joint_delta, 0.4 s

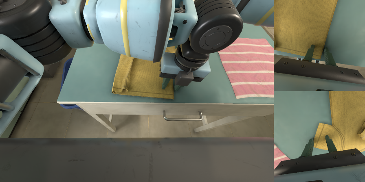R joints 131 35 -92 84 -84 88 -126, 606 -195 816, 1 6 -100, 10 99 6, 40. L joints 130 -7 -88 90 93 -95 90, 414 -114 814, 1 6 -100, -11 -99 -6, 33. Torso joints 254. Base. Head 0 62. Camera 224 0 1135, 47 0 -88, 0 -100 0

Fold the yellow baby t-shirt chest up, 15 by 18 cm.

R495497501494503497497490 L499501498502500498500491
